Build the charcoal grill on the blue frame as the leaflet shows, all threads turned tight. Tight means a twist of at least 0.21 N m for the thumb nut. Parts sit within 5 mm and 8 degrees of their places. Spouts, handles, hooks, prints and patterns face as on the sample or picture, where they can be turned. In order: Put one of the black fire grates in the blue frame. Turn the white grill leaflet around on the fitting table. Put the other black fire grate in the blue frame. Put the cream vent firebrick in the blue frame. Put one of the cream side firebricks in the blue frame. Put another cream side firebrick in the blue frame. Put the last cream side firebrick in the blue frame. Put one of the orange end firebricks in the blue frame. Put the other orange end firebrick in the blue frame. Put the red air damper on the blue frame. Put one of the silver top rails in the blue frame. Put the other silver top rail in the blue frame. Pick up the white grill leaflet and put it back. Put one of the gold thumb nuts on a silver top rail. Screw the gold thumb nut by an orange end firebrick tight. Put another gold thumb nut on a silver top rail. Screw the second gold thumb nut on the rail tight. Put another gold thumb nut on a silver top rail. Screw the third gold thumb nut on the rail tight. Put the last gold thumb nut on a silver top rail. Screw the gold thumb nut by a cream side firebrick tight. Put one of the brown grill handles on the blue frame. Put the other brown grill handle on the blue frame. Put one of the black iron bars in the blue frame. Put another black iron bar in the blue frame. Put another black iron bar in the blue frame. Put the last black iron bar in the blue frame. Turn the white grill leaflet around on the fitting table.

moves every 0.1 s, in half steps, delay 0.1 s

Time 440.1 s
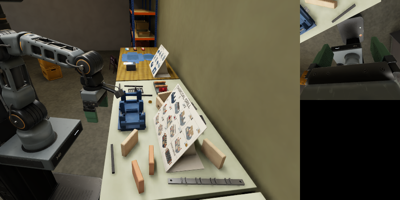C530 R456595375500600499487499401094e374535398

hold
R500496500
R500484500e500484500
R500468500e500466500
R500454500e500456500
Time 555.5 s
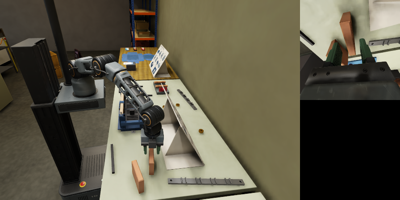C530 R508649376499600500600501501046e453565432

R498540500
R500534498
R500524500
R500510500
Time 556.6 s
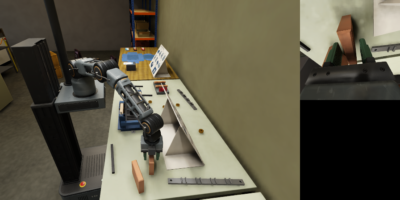C530 R508658376499600500600501501045e454571430

R500500500500500500464
hold
hold
hold
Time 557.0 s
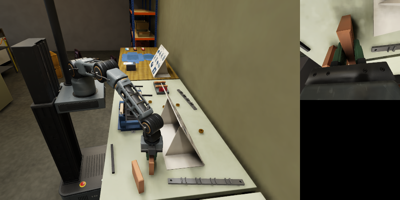C530 R508658376499600500600501501022e454571430

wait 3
R500484500
R500468502500502500500
R495454513500508500500
R489450528500516500500
R482448543500526500500
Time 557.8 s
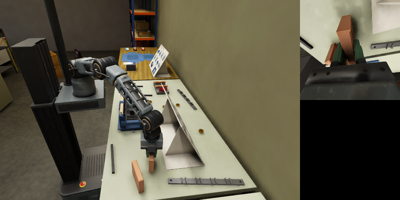C530 R508653377499600500600501499022e453566431

R478450553500532500500
R476454561500536500500
R476458565502538500500
R474462564502540500500
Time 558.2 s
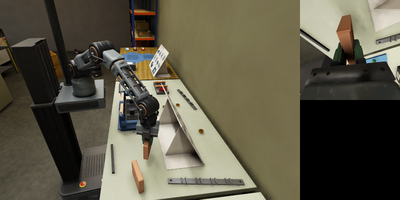C530 R504643385500600499598500480022e450549438

R474462564500540500500
R474462564500538502500
R474464562502538502500
R476464563502540500500
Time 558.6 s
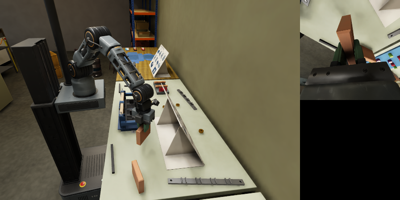C530 R498634401500600499586500450022e445535447

R476464563500540500500
R476464565500538500500
R474464564502538500500
R474466562502538500500
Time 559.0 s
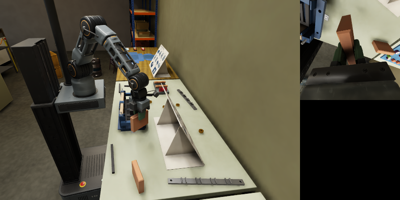C530 R493627414500600499568499427022e438525456

R474466562500540500500
R476468565500540500500
R476472565502538500500
R476478563502538500500
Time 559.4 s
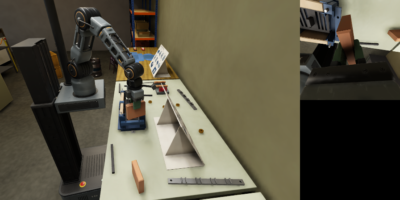C530 R487619428500600499544499410022e430517465

R477486559500538500500
R478502553500532500500
R482518541502526500500
R489530524502516502500
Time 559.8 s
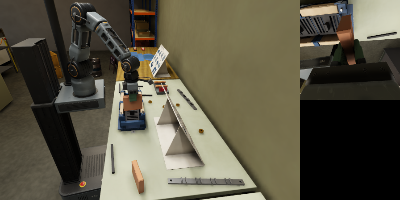C530 R482617440500600499519499402022e423513472

R496534511
R499532504500502500500
R500524502
R500512500
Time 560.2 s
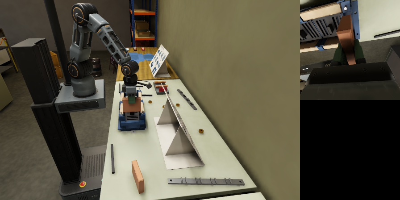C530 R481624444499600500512500401022e426514472

hold
hold
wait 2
R500508498
R500516498
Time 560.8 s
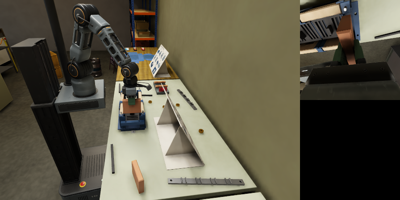C530 R481625444500600500512500401022e427515471

R500518498
R498518500
R498524500
R500532500
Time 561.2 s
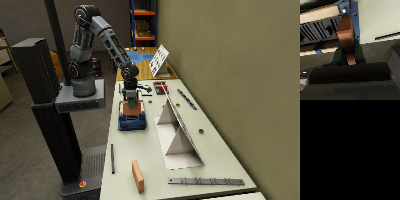C530 R481629444500600500512500401022e430516470

R500546500
R500556500
R500562500
R500560500
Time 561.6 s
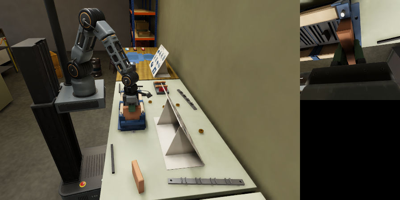C530 R481639444500600500512500401022e436520467

R500552500
R500540500
R500526500
R500514500
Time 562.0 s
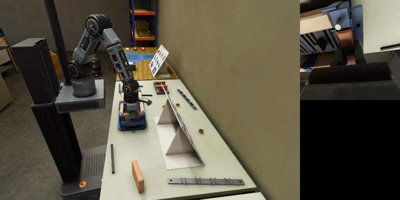C530 R481650444500600500512500401022e444526463

R500506500
hold
hold
R500500500500500500512
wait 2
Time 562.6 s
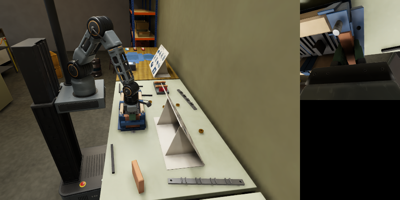C530 R481652444500600500512500401022e445527462

hold
hold
hold
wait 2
R500486500
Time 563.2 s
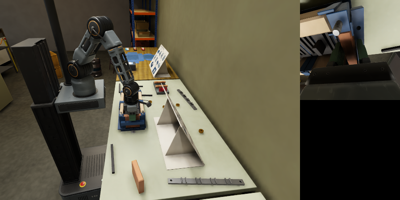C530 R481652444500600500512500401034e445527462

R500468500500500500512
R499456496500502500500
R501454486500506500500
R506462469500512500500
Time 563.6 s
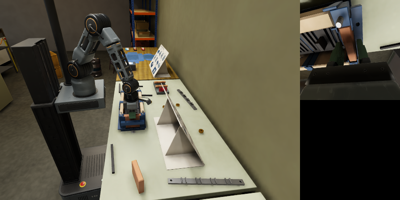C530 R481647443500600500511500401034e441524464

R509474451500520500500
R511484431500530500500
R512488417500536500500
R513492409500538500500
